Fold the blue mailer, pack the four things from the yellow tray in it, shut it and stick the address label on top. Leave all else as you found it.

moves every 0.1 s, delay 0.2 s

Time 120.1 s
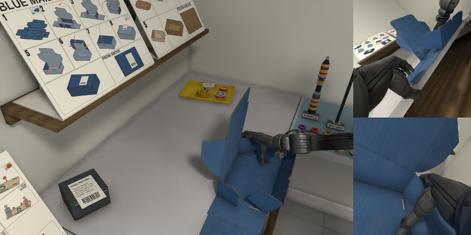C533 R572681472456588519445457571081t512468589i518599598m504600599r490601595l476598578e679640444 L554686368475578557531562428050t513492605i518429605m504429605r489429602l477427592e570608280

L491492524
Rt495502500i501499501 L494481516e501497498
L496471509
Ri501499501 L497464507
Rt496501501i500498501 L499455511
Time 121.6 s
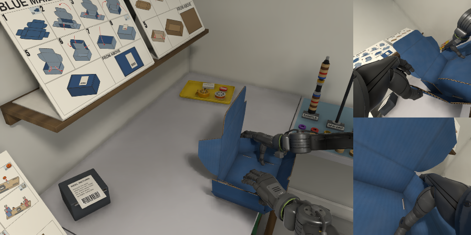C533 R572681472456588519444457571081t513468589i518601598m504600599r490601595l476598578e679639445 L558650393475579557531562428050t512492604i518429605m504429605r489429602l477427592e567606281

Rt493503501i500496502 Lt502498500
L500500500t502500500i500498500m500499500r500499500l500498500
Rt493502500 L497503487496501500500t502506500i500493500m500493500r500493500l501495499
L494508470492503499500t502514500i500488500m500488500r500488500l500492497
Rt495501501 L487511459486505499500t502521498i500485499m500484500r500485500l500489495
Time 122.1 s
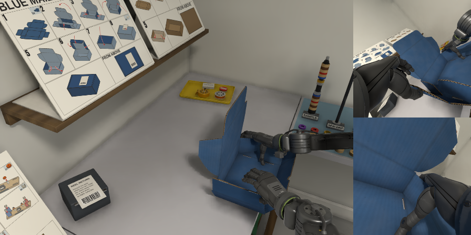C533 R572681472456588519444457571081t512469589i517600598m504600599r490601595l476598578e679639444 L558650393476579556531561427054t512493604i518427606m504427605r489427602l477425591e567605281

Rt495501501 L479512457480507498500t502524493i500484496m500483497r500485497l499486493
Rt496501501 L472511461475508498500t500519491i500484492m500483493r500486496l500485491
Rt494501502i501496502 L467510465471509497500t499514491i500484490m500484491r500483491l499486489
L466509468470509497500t498511490i500486490m500486491r500485490l498488488
L466507471471509497500i500488491m500488492
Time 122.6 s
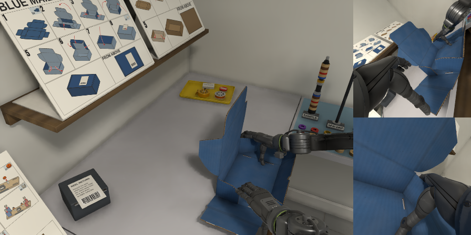C533 R572681472456588519445457571081t512469588i517600598m504600599r490601595l476598578e679640444 L551655376482591536525540412081t514524596i518402599m504401599r489402598l477405581e559586276

Rt493502501 L468506472473510497500m500493494r500492494
Rt492502501i501498502 L470507472474511496500t500502498
Ri502498501 L477510471477513495500l499497497
L485513470482515493500
Rt492503501 L498517468490518491500l499497496
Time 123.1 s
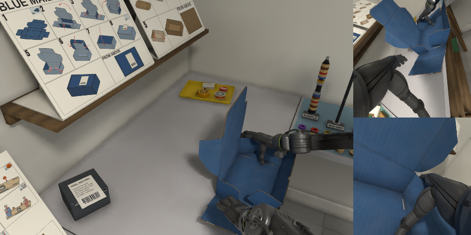C533 R572681472456588519444457571081t512468589i518600598m504600599r490601595l476598578e679639444 L538659363488599502513504401081t513531589i518390590m504390591r489389588l475398574e555577278

L510520467499521489500l499497497
Rt493502501 L514519472504518490500
Rt494502501 L510512482505512494500
hold
Rt495502501i500498502
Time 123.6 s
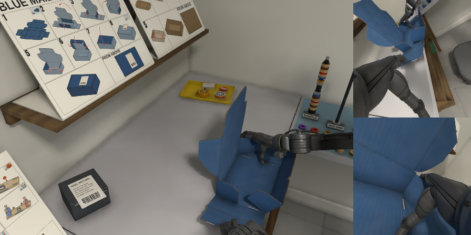C533 R572681472456588519444457571081t511469589i518600598m504600599r490601595l476598578e679639444 L540666351499600499489499401081t513531589i518390590m504390591r489389588l474395570e556575277

hold
Rt496501502
hold
Rt496501502
Rt494502502i500495503 L501510502
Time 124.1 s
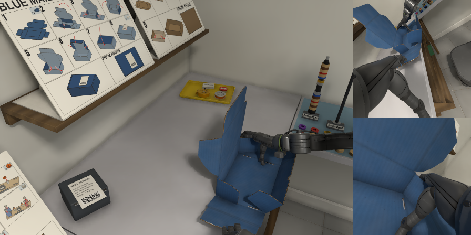C533 R572681472456588519444457571081t512469589i518602597m504600599r490601595l476598578e679639444 L540666351500600500487500401081t513531589i518390590m504390591r489389588l474395569e556574276

Ri500495502 L501523502499500500500
L501537503494500500500
Rt493502501i500495502 L501545504487500501500
L506538515486500502500e489535520
L512523528
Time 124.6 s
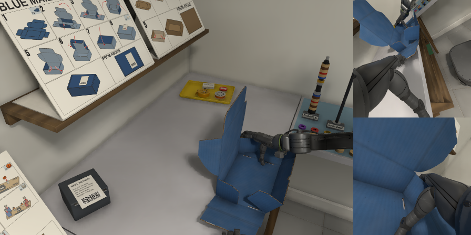C533 R572681472456588518444457571081t512469589i517599598m504600599r490601595l476598578e679639445 L541675351500600495487495401081t513531589i518390590m504390590r489389588l474395569e555582279

L515502534500500501500
Ri501498501 L514483530511501499500
L511468527514503498500
Rt493502502 L509460526512505499500
L509457532508506499500
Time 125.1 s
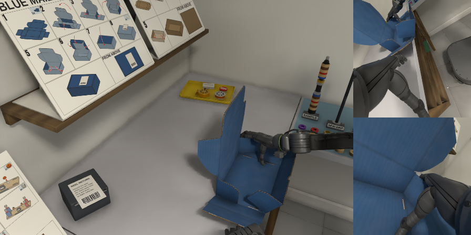C533 R572681472456588518444457571081t512469589i518600598m504600599r490601595l476598578e679639445 L545677361500600495486496401081t513531589i518390590m503390591r489389588l474395569e553587283

L510459537505506499500m500499500
L509469532503505499500
hold
Ri501498502 L503492510
hold
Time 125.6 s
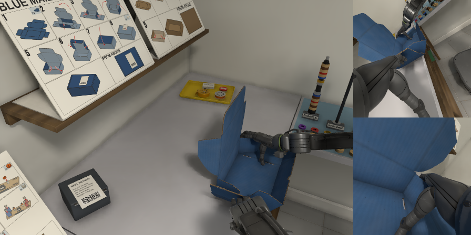C533 R572681472457588518444458571081t512469589i518599598m504600599r490601595l476598578e679639445 L548663372501600503479503402081t513531589i518390590m503389591r489389588l474395569e551586284

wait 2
Ri500496502
L500500502t500499501i500501501m500501501r500502501l501501501
Rt492503502 L503496510501501502500t500495504i500505504m500505504r500505504l502504505
L507491522503503504500m500505504r500505504
Rt492503501 L510486532504505506500t500496504i500505504m500505504r500505504
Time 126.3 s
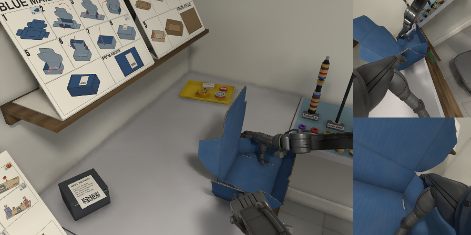C533 R572681472456588518444457571081t511469590i518600598m504600599r490601595l476598578e679639445 L549662373501600503479504402081t513531589i518391590m503390592r489390589l474395570e551587285

L512483538505506507500i500504503m500504503r500504503l501503504
L512486545506507507500i500503503
Rt495502502 L513491552507508507500t500498501i500502502
Rt494502502 L516499551505503506500t500498501i500501500
Rt495502502 L519505543501495504500t500494504i500505502m500502501
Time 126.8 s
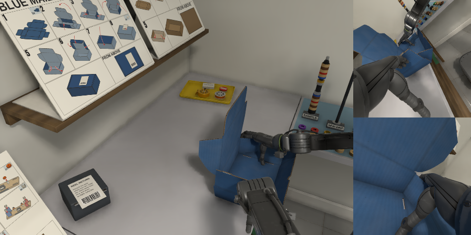C533 R572681472456588518444457571081t511470589i517600598m504600599r490601595l476598578e679640444 L553657388493599511470508405081t513526594i518398596m503399598r489397594l476402578e548594292

L521509534498487503500t500487506i499507503m500505501e503537528
L522510528497482502500t501482508i500509504m500506502
Rt495502502i501497501 L520509522497480500500t500504498i501494497m500497499
L518507515498479498500i502489495
L516505509498480496500i502485494
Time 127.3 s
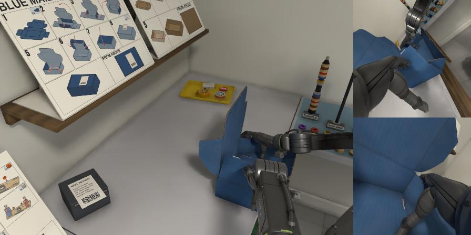C533 R572681472456588518444457571081t511470590i517600598m504600599r490601595l476598578e679640445 L559659400488599509481507402081t513511602i516409601m503403599r489397594l476402578e549608303

L515504505498480495500i502489495
L514504504498481495500i502493496
L513504503498481495500
L513503504500481494500i501499499
Rt495502503i501499501 L512503504502481492500i501501500
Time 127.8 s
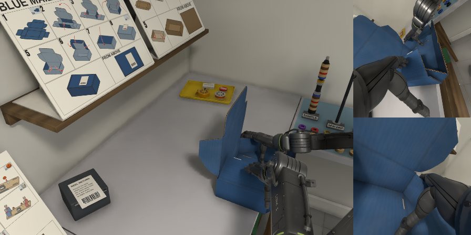C533 R572681472457588518444458571081t512470590i518599598m504600599r490601595l476598578e679640445 L566661404492600504511505401081t513523596i518393594m503398597r489397594l476402578e554617306

L512503504504481491500i501502501
Rt494502503 L512503505505481490500i501503502
Rt493503502 L512503505505481489500i501503502
Rt493504502 L512503505505481489500i501503502
Rt494504502 L512504505505481489500i502503502
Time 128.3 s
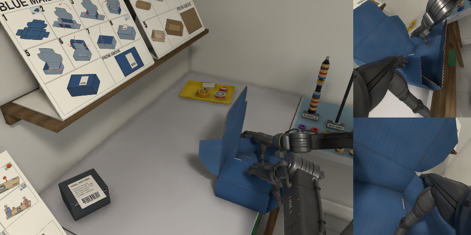C533 R572681472457588518444458571081t512469591i518600598m504600599r490601595l476598578e679639445 L570661405501600508534507406081t513523596i517395594m503398597r489397594l476402578e562624306

Rt492503501 L512504505506481490500i502504503
L510506505508484494500m501501501
Rt493502502 L507509504511489500500i501504503m501502501
Rt494502502 L504512503513493506500i501504502
L503513503514495510500m501502501e526504485
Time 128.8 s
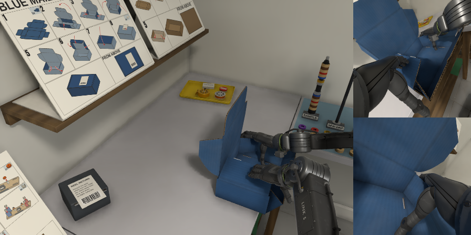C533 R572681472457588518444458571081t511470590i518600597m504600599r490601595l476598578e679640445 L574662407510598519557510419081t513523596i518397596m503396597r489397594l476402578e571630305

Rt493503502 L503514503514496511500
Ri501499501 L503514503514497512500i500503501m500502501
L503512502511498509500
hold
Li500502501
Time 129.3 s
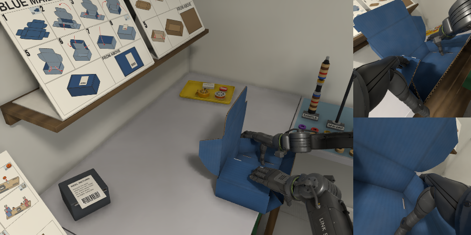C533 R572681472457589517444458571081t512470591i518601597m504600599r490601595l476598578e679639445 L575666409494592540560535428081t513523596i519399597m503398598r489397594l476402578e582631300

Ri500497502
Li500502501
hold
Ri500496502
L499502501499501501500t500498501i500503502m500504502r500502501l500502502
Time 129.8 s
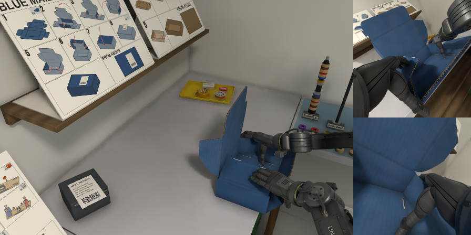C533 R572681472457588518444458571081t512470591i518601597m504600599r490601595l476598578e679639445 L575667409492590542560538430081t513523596i518398596m503398598r489397594l476402578e584632299

L495504503503500504500t500492504i500508505m500509505r500507505l500507506
L491505506507500507500t500488507i500512508m500513508r500511507l500511508
Rt493504502i501497501 L490505507507501506500i500512507m500513506r500511506l500510507
L491502506t500499501i499514505m500513504r500512504l500509506
L493499505t500509494i499514502m500513501r500511502l500507504
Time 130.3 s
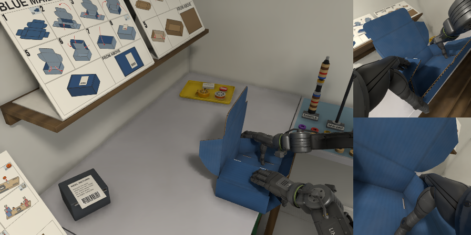C533 R573681472457588518444458571081t512471591i518599598m504600599r490601595l476598578e679639445 L573667411487587548557546432081t513513602i518409603m504408604r489409601l476413586e587632299

L494498504500500501500i500512501m500511501r500511501l500507503
Rt495503503 L495498504t499505496m500507500r500504500l500502501
L496499505t499485507i500500501m500500501l500499500
Ri501499501 L496499505t499482508
L495498505
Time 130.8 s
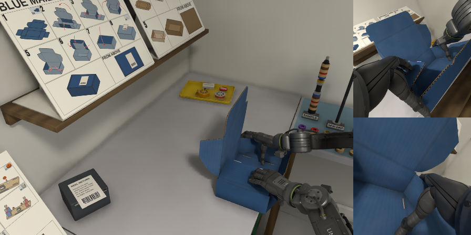C533 R573681472457589517443459571081t512471591i518599598m504600599r490601595l476598578e679639445 L571666412486586549557548433081t513516601i518418606m504417606r489419602l476419589e586633300

Rt493503503i501500501 L495498506t500489503i500502500m500502499r500502500l500501501
L495497506t500491502i500505500m500505499r500504500l500503501
Rt493503502 L496498506t500490502i500505500r500505500
Rt492504501 L496499505t500490502i500505500m500504500r500504500l500503501
Ri500497501 Lt500489501i500505500m500504500r500503500
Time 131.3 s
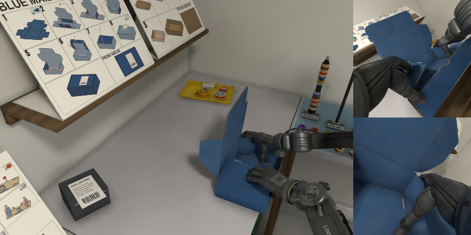C533 R573681472457589517443459571081t512471593i518601597m504600599r490601595l476598578e679639445 L570665413486586549556547433070t513503605i518421606m504420605r489422602l477422590e585633301

Rt493505502 Lr500502500l500502501
Lt500495500i500502500r500502500
Rt495504503 Lt500495500i500503500m499501500r500502500l500502501
Rt494504503 Lt500494500m499501500r500502500l500502500
Rt496503503 Lm500502500r500502500l500502500
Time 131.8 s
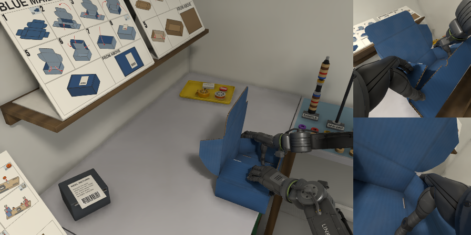C533 R573681472457589517443459572081t511472592i517600598m504600599r490601595l476598578e679639445 L570665414486586549556547432063t513499605i518424606m504424605r489426602l477424592e584633302

Rt495504503 L498501502499500499500i500504500r500502500l500502500
L499506505495500496500t499493500m500502500r500502500
L499511509490500491500i500504500
Rt496504503i501499501 L498516511485500487500m500502500l500501500
L497518510482500485500r500501500
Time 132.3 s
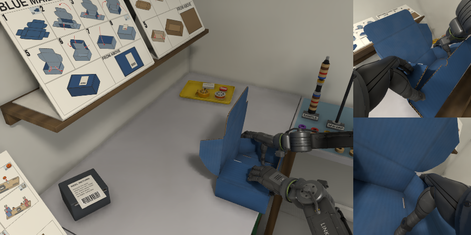C533 R573681472458589517443459571081t512472593i517600598m504600599r490601595l476598578e679639446 L570666414489588546558543431060t513498605i518427606m503426605r490429602l477427592e583633303

Rt497503503 L496516507485500488500l500501500
L497512505t500491500i500503500m500503500r500503500l500502500
Ri501498501 Lt499489500i500504500m500503500r500504500
Rt496504502 Lt499490500m500503500r500505500l500502500
Lt499493500i500501500m500501500
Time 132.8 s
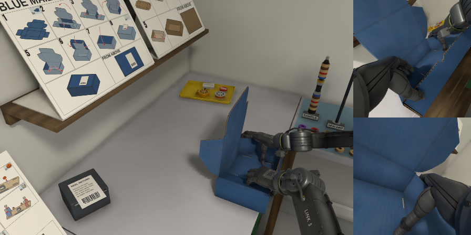C533 R573681472458589516443460571081t513472593i518600598m504600599r490601595l476598578e679639446 L570670416501595531563524426055t514497605i518431606m503429605r490428602l477430592e576634310

Lt499495500i500498500m500499500
L498504502499500499500t499496500
L497502502494503497500t499497500i500497500m500498500r499502501l500499500
Rt497504503 L496500502489505495500t498499500i500495500m500496500r499497501l499494500
L494498503484508493500t498500500i500494500m500494500r499494500l500493499e468491520
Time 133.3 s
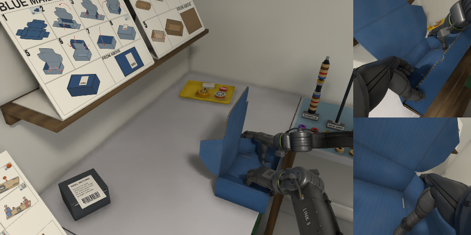C533 R573681472458589517443460571081t513472593i518600598m504600599r490601595l476598578e679639446 L570670416501596529562522425056t514498604i518430606m503429605r490429602l477430592e576634310

L494497503481509492500t498500500i500495499r499493500l500493498
Rt497504503 L494496502480510491500r499495500
R497508504505501504500 L494495502479510491500i500499500r499497500
L494495502479510491500t498498500r499498500l499497499
L495495503479510491500t497497500e472486532
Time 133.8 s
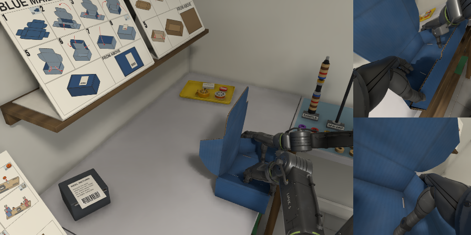C533 R573681472458589516442460571081t513472593i518600598m504600599r490601595l476598578e679639446 L569669416513599507555499416065t514501604i518423605m503423605r490422602l478424591e564631319

L495495503479510491500e469481533
L495495503480511492500t497496501r499501500e464474533
Rt497505503 L493497502485514498500e463470527
L492500501490518504500t501500500r500501501e465467520
L491502500495521509500r500501501e468466514
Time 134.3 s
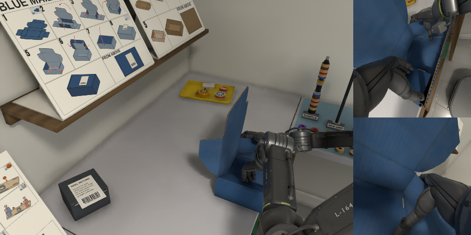C533 R573681472458589516442460571081t514472593i518600598m504600599r490601595l476598578e679639446 L568666416521595479541472413062t511498605i518423605m503423605r489421602l477422591e553623331

L491503500497523511500e472467511
Rt498505503 L490504500499524512500e478473508
L490505500499524512500
Rt499505503 L491506499502523511500
Ri500498500 L492507498505521510500
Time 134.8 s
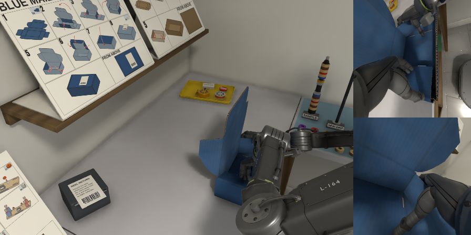C533 R573681472458589516442460571081t514473593i518600598m504600599r490601595l476598578e679639446 L564667415499596472518472405062t512498604i518423605m504423605r490423603l477422591e542612335

L493507498508519508500
L494508498509519508500m499499501
Ri500500501 L494509498510518508500e502501480
Rt499505504 L494509498510518508500e503501479
L494509498510518507500
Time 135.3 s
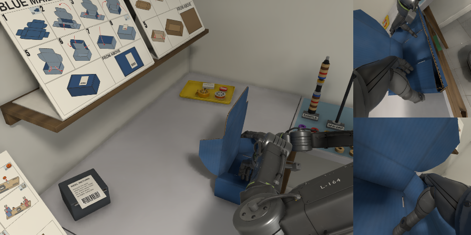C533 R573681472458589516442460571081t515473594i518600597m504600599r490601595l476598578e680639447 L561669415480597484494482402064t512500604i518423605m503423605r489422603l477422591e541610331

L493509498510519507500
L492511499511519506500m500499500
L491513500511519506500
Rt498506503 L491514500512519505500m501500500
Rt497506503i500497501 L490516500511518504500
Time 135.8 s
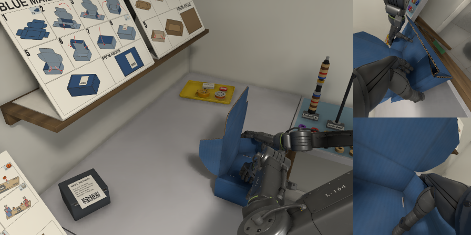C533 R573681472458589516442460570081t515473594i517601597m504600599r490601595l476598578e680639447 L559673415469595507468496405063t512499604i518423605m503422605r489422603l477422591e542609323

L490521497508514505500m500501500
L489527493503508506500
R496508504t498506504 L491530492i500501500
Rt499506504i501499501 L494528495499501503500
L497520498
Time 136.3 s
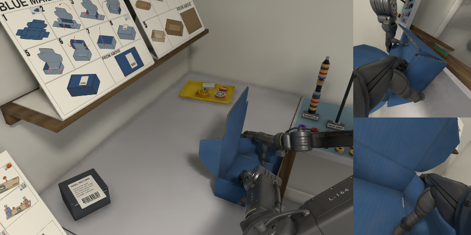C533 R573681472458589516442460571081t514473594i517599597m504600599r490601595l476598578e680639446 L555680414465592519455501411064t512499604i517421605m503423605r489422603l477422591e543609320

Rt498507504 L499512500
hold
Rt497507504 Li500502501
Ri501498502 Lm501501500
Li501502500
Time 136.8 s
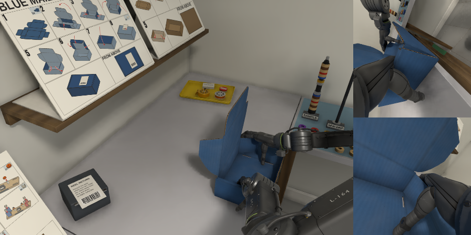C533 R573681472458589516442460571081t514473594i518600597m504600599r490601595l476598578e679639446 L555683413465592518454500411064t512499604i517422605m503422605r489422603l477422591e543610321

Ri501497502
hold
Li500502500
L497507500t500496500m500500499r500502500l500503501
R497507504i500496501 L496507500501501502500t500490500i499501500m500500499r500508500l500509501
R497506504t498508504 Lt500487500m499500500r500511500l500512501
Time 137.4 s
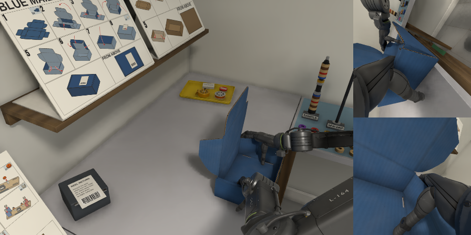C533 R573681472458589516442460571081t514473594i518601598m504600599r490601595l476598578e679639446 L555684413465592518455500411063t513498604i518423605m504422605r489423603l477423591e543610321

Lt500488500m500500501r500511499l500510500
R497506504 L496505499t500489500r500498499l499509499
Rt499507504i500499501 L496497499t500491500l500510500
Ri500500501 L496491499t500491500l500499500
R497506503t500507504 L496490500501500501500t500499499i500504500m500502499r500501500l500489500
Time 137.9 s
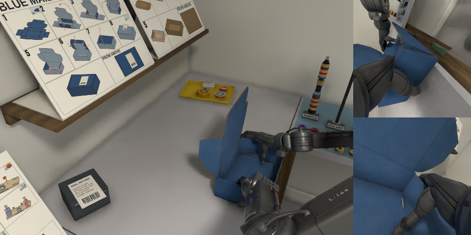C533 R573681472457589517442459571081t515474594i518598598m504600599r490601595l476598578e680639446 L555683413465592518454500411045t513481605i517423605m503422606r489427602l477438592e543610321

L498492500t501487496i500513500m500507499r500503500l500490499
Ri500499501 Lt503475489i500521499m500511499r501505500l500494499
Lt504470485i500523497m500511499r501506500l500501500
Lr500506500l500501500
Lt504471484i500515496m500510498r500505500l500503500
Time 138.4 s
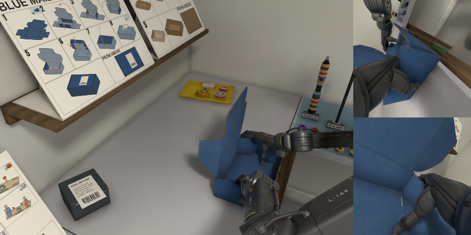C533 R573680472457589517442459571081t516475595i518601598m504600599r490601595l476598578e680639446 L554681412464591519454500411021t513469602i517438605m504432604r490431602l477429592e542609319

Ri501498500 Lt504472485m500508499r500505500
Lt504472485i499515496m500507499r500505499l500502500
Ri501498500 Lt504471484i499515496m500504500r500505499l500502500
Lt504471483m500504499r500504500l500502500
Lt504470482i500512496r500503500l500502500
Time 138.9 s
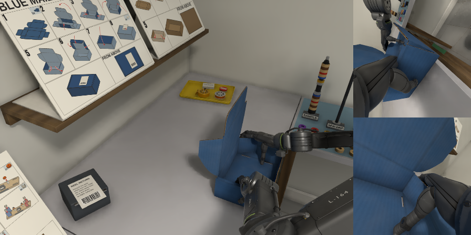C533 R573680472457589517442459570081t514476595i517599598m504600599r490601595l476598578e680639446 L553681412464591518454499411008t513465602i517445604m504443603r490440601l477433592e542609319

Lr500503500l500502500
Rt502506504i501500501 L503499505t503478488i500505499m500499501r500503500l500502500
L503503505t502483492i500502500m500497502r500502500
L503506505t501487495i500499501m500496502l500501500
Rt501507503 L503510505t501490496i500498500m500496501l500501500
L502513505t501492497i500497501
